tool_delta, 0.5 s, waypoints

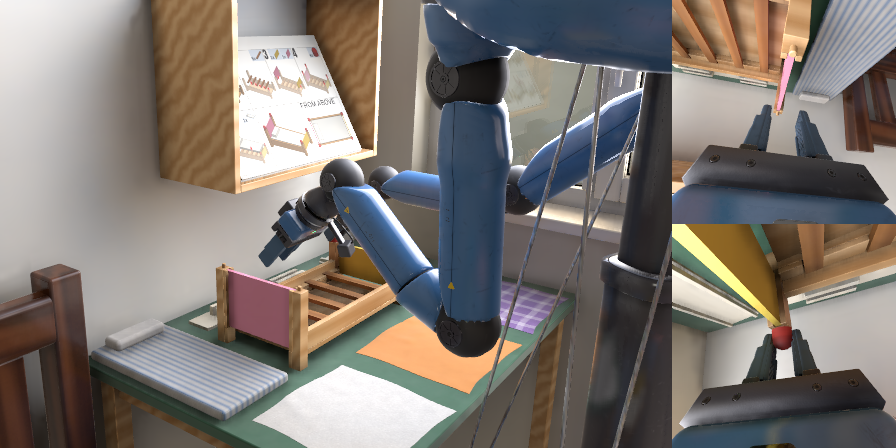R 9 523 1631, -49 71 51, -72 1 -69, 25. L -105 438 1226, -54 74 39, -58 0 -81, 36. Base. Camera 1399, 1 29 96, 100 -2 0

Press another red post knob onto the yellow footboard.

R511500510499500501475 L499500502500500500500 B500500499
